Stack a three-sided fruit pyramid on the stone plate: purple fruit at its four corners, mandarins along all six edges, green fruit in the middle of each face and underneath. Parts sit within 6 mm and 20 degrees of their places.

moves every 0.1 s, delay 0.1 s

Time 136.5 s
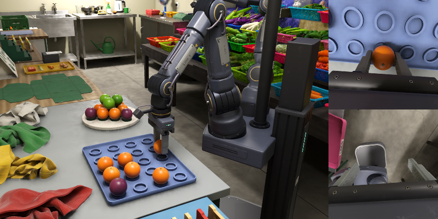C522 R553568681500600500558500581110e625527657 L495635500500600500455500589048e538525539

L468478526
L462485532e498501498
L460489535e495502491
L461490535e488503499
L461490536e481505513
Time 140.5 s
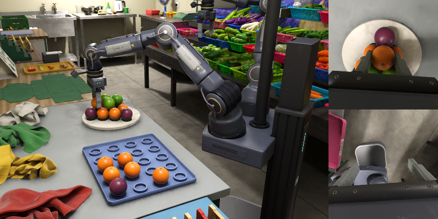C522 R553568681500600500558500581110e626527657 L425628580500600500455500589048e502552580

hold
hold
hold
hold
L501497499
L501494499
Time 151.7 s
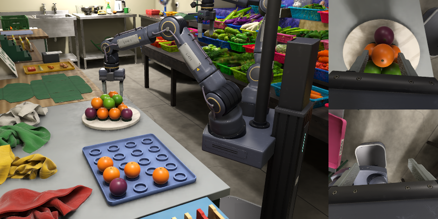C522 R553568681500600500558500581110e626527657 L440624602500600500600500495064e509542572

L505463484500492500500
L509464471500488500500
L512472459500485500500
L513485451500484500500
L513496448500484500500e517486475
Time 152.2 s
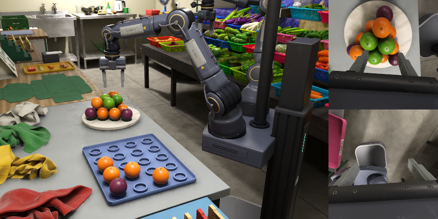C522 R553568681500600500558500581110e626527657 L444609586500600500599500517064e517534560

L512503445500484500500
L512507447500484500500
L510510447500484500500
L510511447500484500500
L508511447499484500500
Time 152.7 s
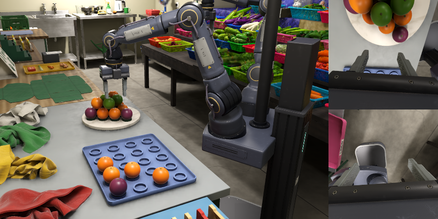C522 R553568681500600500558500581110e626527657 L450613557499600501589500546064e524529546

L507510447499484499500
L507510447500484499500
L506510447500484500500
L505511446500484500500
L504511446500483500500
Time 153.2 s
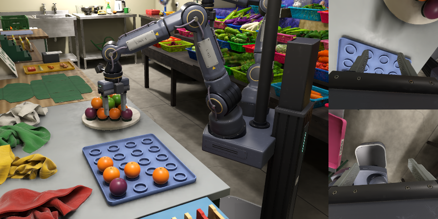C522 R553568681500600500558500581110e626527657 L453619528500600501571499570064e524529539

L502510447499484500500e487506499
L502510447499484500500e483509499
L501511447500484501500e479511497
L500511446500484501500
L499510448500484500500
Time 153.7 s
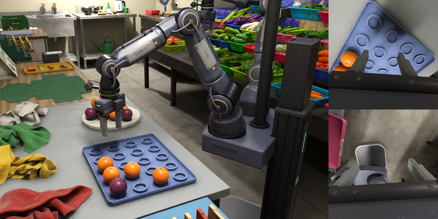C522 R553568681500600500558500581110e626527657 L453625499500600501547499588064e514535537

L499510449500485500500
L498509453499486500500
L498507460499488500500
L498505472500491501500
L500503484500495501500
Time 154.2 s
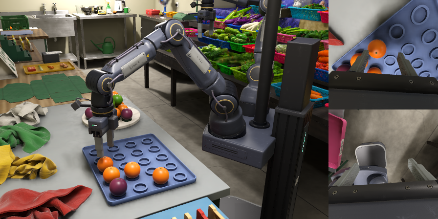C522 R553568681500600500558500581110e626527657 L452630477500600501525499597064e502545530

L501500493
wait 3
L501499500
hold
L501499501
hold
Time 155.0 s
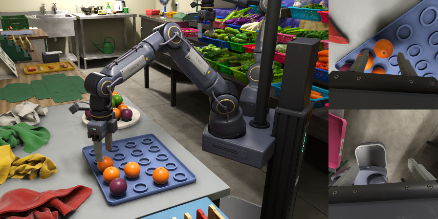C522 R553568681500600500558500581110e626527657 L451630475500600500524500597064e502545529

L501499501
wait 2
L501508500
L501517500
L501523500
L501523500500499500495
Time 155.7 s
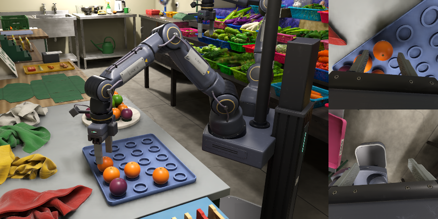C522 R553568681500600500558500581110e626527657 L451635475500600500524500597064e500548529

L502518500
L501510500
hold
hold
L502498500500500500495
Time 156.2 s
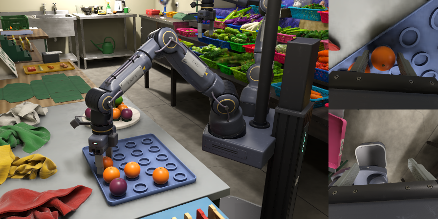C522 R553568681500600500558500581110e626527657 L451642475500600501523499597059e498550528

hold
L501499500500500500495
hold
L501499501500500500495
hold
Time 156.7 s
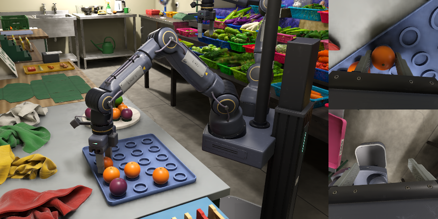C522 R553568681500600500558500581110e626527657 L451642475500600501523499597050e498550528

hold
L501497499499500500496
L501494500
L501487502
L501481506
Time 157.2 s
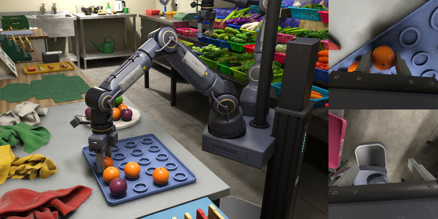C522 R553568681500600500558500581110e626527657 L451641476500600500523500597048e499549529

L501475519500502501500e512485512
L502473533500503500500
L502479545501504500500
L501486552501505500500
L501490555500506500500
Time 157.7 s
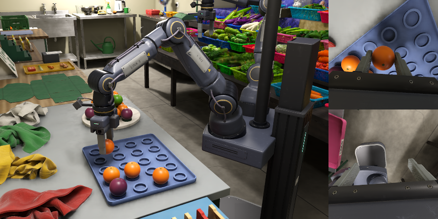C522 R553568681500600500558500581110e626527657 L451630491500600500528500596048e508538537

L501490557500506500500
L502491555500505500500
L501491556500505500500e516490516
L501491555501505500500
L501490557501506499500
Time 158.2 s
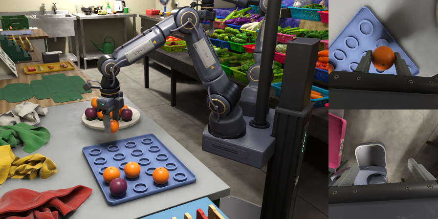C522 R553568681500600500558500581110e626527657 L451625521499600499537501593048e519531545

L501490555500506500500
L501491556500506500500
L501491555501505500500
L501491555501505500500
L501491555500505500500e503501522
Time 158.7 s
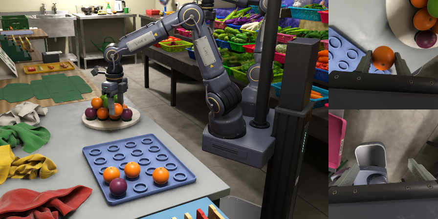C522 R553568681500600500558500581110e626527657 L452621551500600500546500589048e523529552

L501491554500506500500e501502525
L501492550500505500500
L501495541501504500500
L501501527501503500500
L501504515
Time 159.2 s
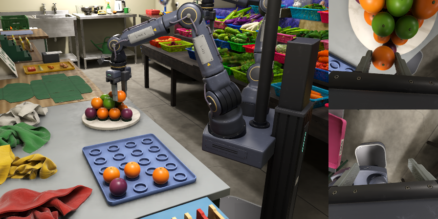C522 R553568681500600500558500581110e626527657 L452618576500600500554500584048e523531563

L501504505
L501501501
hold
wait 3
L500499498
hold
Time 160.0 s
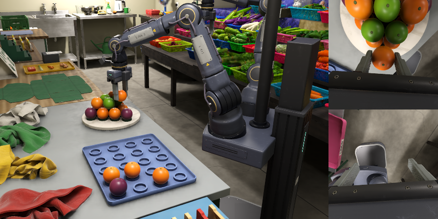C522 R553568681500600500558500581110e626527657 L452619579500600500555500584048e523531564

hold
hold
L501506500
L501513500
L501518499
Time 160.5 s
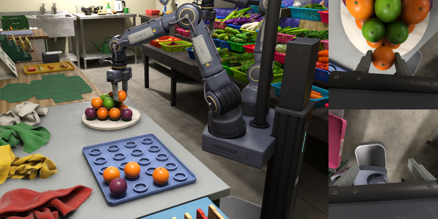C522 R553568681500600500558500581110e626527657 L452621579500600500555500584048e522532564

L501518499
L501513500
L500507500500501500516
hold
hold
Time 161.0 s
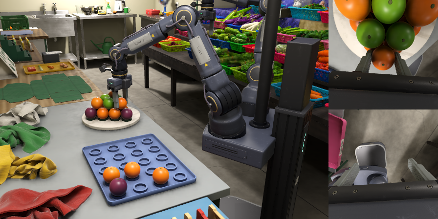C522 R553568681500600500558500581110e626527657 L451628579500600500555500583048e520533566

L501499500
hold
hold
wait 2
L501498499
L501495499
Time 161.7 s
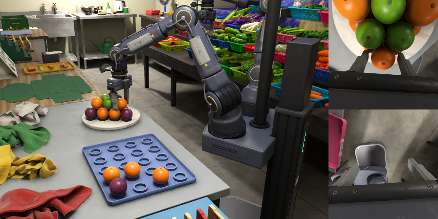C522 R553568681500600500558500581110e626527657 L452628579500600500555500583064e520533566

L501489498
L501483497500499500500
L502473493500498500500
L504465485500496500500
L507465472500494500500
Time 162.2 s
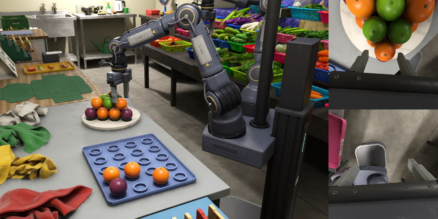C522 R553568681500600500558500581110e626527657 L452617575500600500553500585064e524530561

L509472460500493500500e516490475
L510485453500492500500
L511496450500492500500
L512504447500493500500
L512509447500493500500
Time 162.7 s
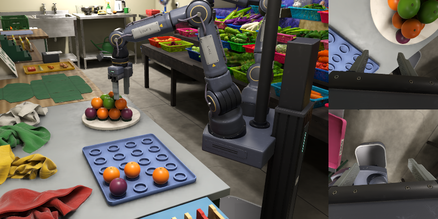C522 R553568681500600500558500581110e626527657 L457610551500600501540500591064e531526545

L511511449499494500500
L511512447499494500500
L511511449500495500500
L512512448500495500500
L511512449500496500500
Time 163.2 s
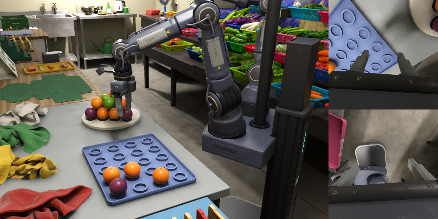C522 R553568681500600500558500581110e626527657 L463617523500600500531500595064e534526534

L511512450500496500500
L511511449499497500500
L511511449499498500500
L511512448
L511512448500499500500
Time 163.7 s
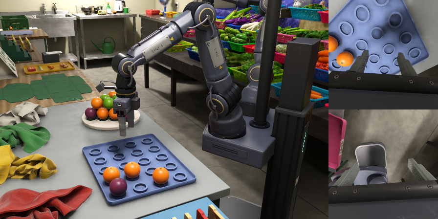C522 R553568681500600500558500581110e625527657 L468623496500600500526500597064e527529534

L512512448500498500500
L512511450
L511510454499499501500
L509508462499499501500
L506505474
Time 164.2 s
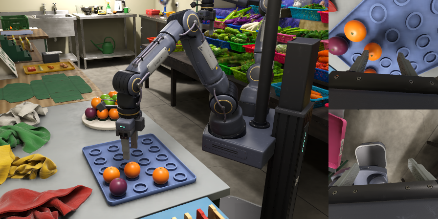C522 R553568681500600500558500581110e626527657 L473629471500600500524500597064e514536529

L504503485500499500500
L503501493
hold
hold
hold
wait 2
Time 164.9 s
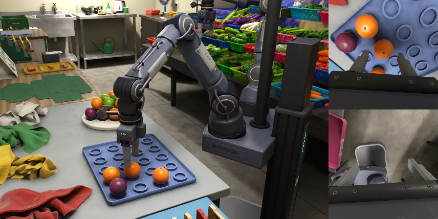C522 R553568681500600500558500581110e625527657 L474630467500600500523500597064e512538527

L501498501
hold
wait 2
L502508500e494504502
L502518500
L501524500
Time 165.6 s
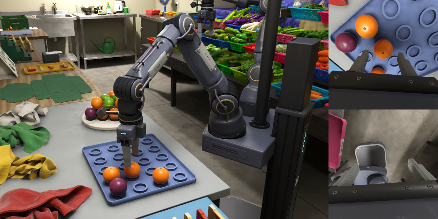C522 R553568681500600500558500581110e625527657 L474633468500600500523500597064e509540528

L501524500500500500495
L501519500
L501510500
hold
hold
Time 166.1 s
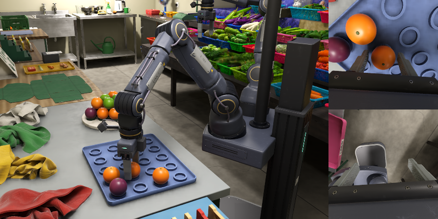C522 R553568681500600500558500581110e625527657 L474642467500600500523500597061e506543526

L501499501500500500495
hold
L501499500500500500495
hold
L501499500500500501495
